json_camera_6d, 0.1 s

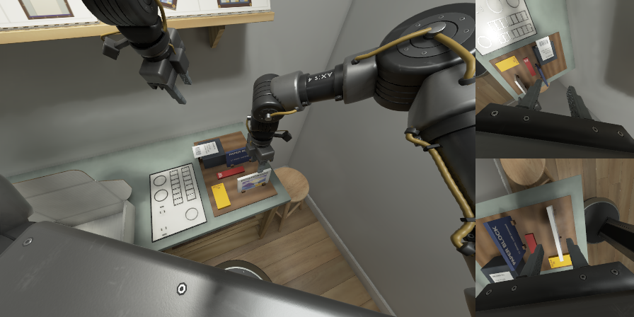R 73 23 598, 0 64 77, 35 72 -60, 45. L -142 -181 418, 9 23 97, 19 -96 21, 50. Base. Head 13 50. Camera 647, 0 -64 -77
{"right": {"position": [0.073, 0.023, 0.598], "rotation": [0.937, -0.268, 0.226, 0.350, 0.720, -0.599], "gripper": 0.045}, "left": {"position": [-0.142, -0.181, 0.418], "rotation": [-0.978, -0.163, 0.133, 0.188, -0.960, 0.206], "gripper": 0.050}, "base": [0.000, 0.000, 0.000], "head": [0.221, 0.880]}

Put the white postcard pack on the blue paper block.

{"right": {"position": [0.071, 0.043, 0.619], "rotation": [0.940, -0.261, 0.221, 0.342, 0.723, -0.601], "gripper": 0.045}, "left": {"position": [-0.142, -0.181, 0.419], "rotation": [-0.978, -0.163, 0.133, 0.189, -0.960, 0.206], "gripper": 0.050}, "base": [0.000, 0.000, 0.000], "head": [0.219, 0.880]}
